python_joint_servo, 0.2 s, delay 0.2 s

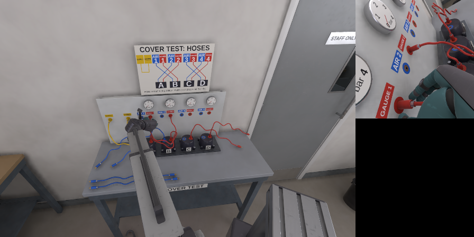R joints 42 87 139 129 51 -17, 544 -620 1064, 63 -70 -35, -77 -50 -40, 30, tips 22 26 122, 21 68 123, 4 74 123, -13 74 120, -27 76 107. Torso joints 699. Base. Head -64 35. Camera -8 90 1696, 35 -74 -58, -90 -43 0
arm.servo_j([0.740, 1.516, 0.139, 2.243, 0.886, -0.297])
arm.gripper.move(0.030)
arm.move_thumb(0.022, 0.026, 0.122)
arm.move_index(0.021, 0.068, 0.123)
arm.move_middle(0.004, 0.074, 0.123)
arm.move_ring(-0.013, 0.074, 0.120)
arm.move_little(-0.027, 0.076, 0.107)
torso.move(0.699)
base.move(0.000, 0.000, 0.000)
head.move(-1.123, 0.615)

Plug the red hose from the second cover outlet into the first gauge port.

arm.servo_j([0.765, 1.606, 0.113, 2.409, 0.978, -0.539])
arm.gripper.move(0.029)
arm.move_index(0.021, 0.067, 0.123)
arm.move_middle(0.004, 0.073, 0.122)
arm.move_ring(-0.013, 0.074, 0.119)
arm.move_little(-0.027, 0.076, 0.108)
